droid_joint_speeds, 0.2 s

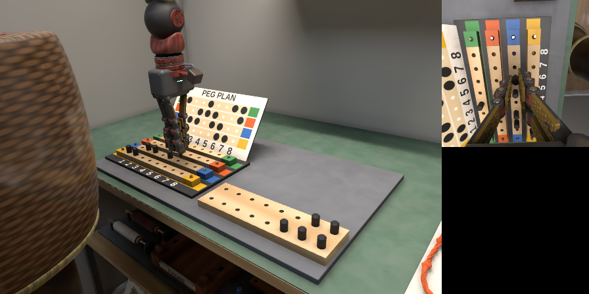R joints 21 22 55 98 -9 5 -87, 392 -140 88, -1 -1 -100, -97 26 1, 11. Torso joints 446. Camera -222 -579 386, 81 44 -39, 45 -89 -6

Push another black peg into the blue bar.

[-0.14, 0.01, 0.12, -0.12, -0.02, -0.02, 0.15, 1.00, 0.000]
